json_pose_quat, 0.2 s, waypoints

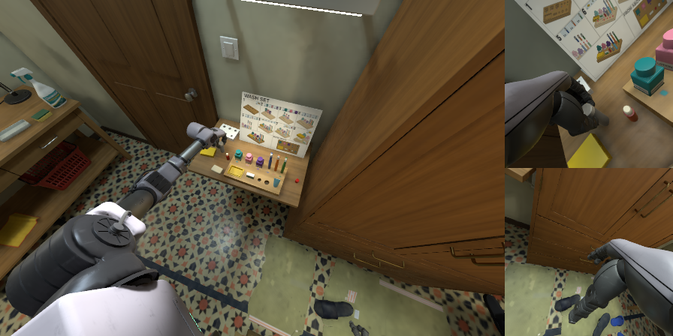R 270 -330 84, 0 0 -100, 100 0 0, 96, tips 15 -12 123, 26 105 124, 5 106 125, -16 106 122, -40 102 103. L 508 608 77, 0 0 -100, -98 -19 -1, 19, tips 15 -29 124, 22 -63 125, 5 -63 125, -11 -40 61, -27 -38 56. Base. Head 45 60. Camera 207 47 856, 35 36 -87, 71 -70 0
{"right": {"position": [0.270, -0.330, 0.084], "rotation": [0.000, -0.707, -0.707, 0.000], "gripper": 0.096, "thumb": [0.015, -0.012, 0.123], "index": [0.026, 0.105, 0.124], "middle": [0.005, 0.106, 0.125], "ring": [-0.016, 0.106, 0.122], "little": [-0.040, 0.102, 0.103]}, "left": {"position": [0.508, 0.608, 0.077], "rotation": [0.003, -0.771, 0.637, -0.001], "gripper": 0.019, "thumb": [0.015, -0.029, 0.124], "index": [0.022, -0.063, 0.125], "middle": [0.005, -0.063, 0.125], "ring": [-0.011, -0.040, 0.061], "little": [-0.027, -0.038, 0.056]}, "base": [0.000, 0.000, 0.000], "head": [0.790, 1.045]}

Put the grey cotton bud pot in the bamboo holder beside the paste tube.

{"right": {"rotation": [-0.005, -0.711, -0.703, 0.000]}, "left": {"position": [0.501, 0.601, 0.117], "rotation": [0.001, -0.771, 0.636, 0.001], "gripper": 0.005, "thumb": [0.016, -0.040, 0.122], "index": [0.022, -0.057, 0.124], "middle": [0.005, -0.057, 0.123], "ring": [-0.011, -0.041, 0.058], "little": [-0.027, -0.038, 0.054]}, "head": [0.787, 1.045]}
